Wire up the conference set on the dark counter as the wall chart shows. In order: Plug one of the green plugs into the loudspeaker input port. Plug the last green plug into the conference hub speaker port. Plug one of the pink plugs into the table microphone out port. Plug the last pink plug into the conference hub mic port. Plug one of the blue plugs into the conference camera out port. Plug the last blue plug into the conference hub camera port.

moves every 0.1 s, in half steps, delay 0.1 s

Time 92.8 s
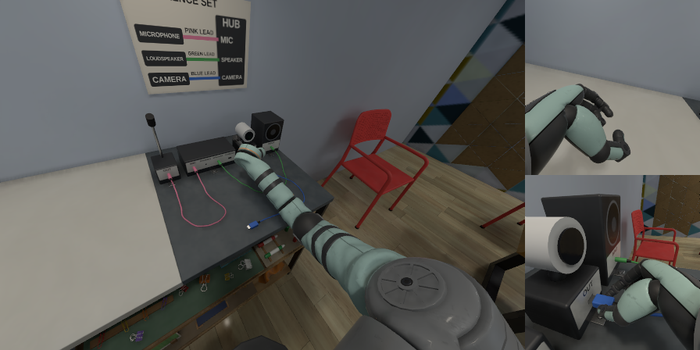C541 R503612409463568563585498552005t512526604i513551606m506538554e547602316 L377580257536558573590501455013t514479590i514442592m505463562e404598158 E466532

R500498500t503513496i503486495
R504496496
R506496490
R508498486
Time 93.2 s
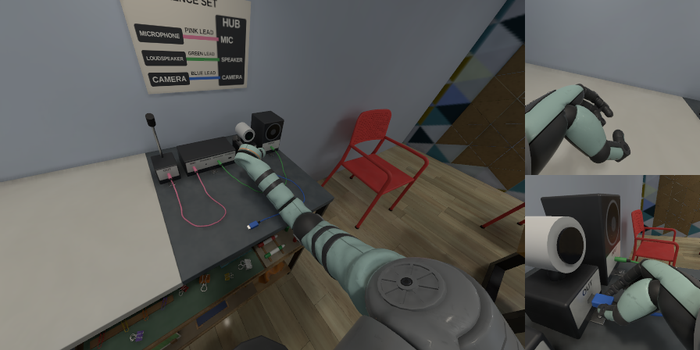C541 R504612408463568563585498552005t514527604i515551606m506538553e548603315 L377580257536558573590501455013t514479590i514442592m505463562e404598157 E466532

R510498486t501509498i500489497m500500499
R506496492t501505499i499493498
R500496500t501506499m500500501
R496496506
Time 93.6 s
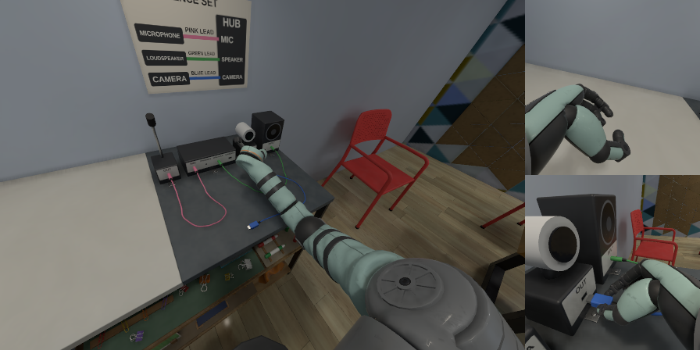C541 R505612407463568563585498552006t514526604i514551606m506538553e549604314 L377580257536558573590501455013t514479590i514442592m505463562e404598157 E466532

R494496508
hold
hold
hold
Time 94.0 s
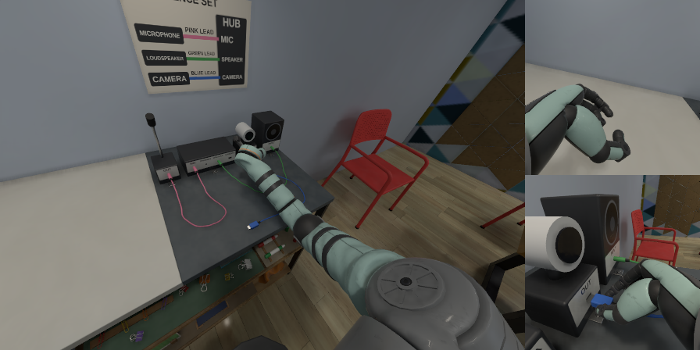C541 R504611408463568563585498552006t514526605i513551606m506538554e548604314 L377580257536558573590500455013t514479590i514442592m505463562e405598157 E466532

R506498496
R508498492
R508496490
R508496490
